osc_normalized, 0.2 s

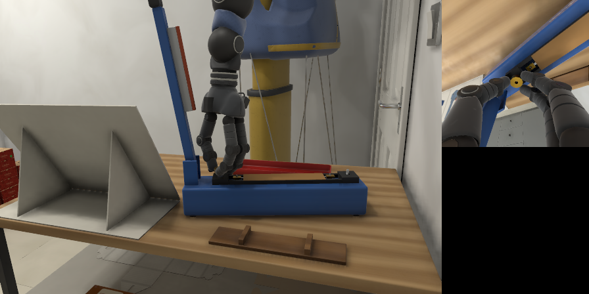R 253 -1004 110, -3 -13 -99, 98 -20 0, 19, tips 0 -22 177, 15 20 178, -15 20 178. Base. Camera 694 -1597 356, -57 78 -27, 81 58 -4

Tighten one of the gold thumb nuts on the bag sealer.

[-0.003, -0.001, 0.002, -0.002, -0.007, 0.128, 0.79, 0.000, -0.019, 0.002, 0.000, -0.004, -0.002, 0.000, -0.017, 0.003, 0.000, 0.000, 0.000]
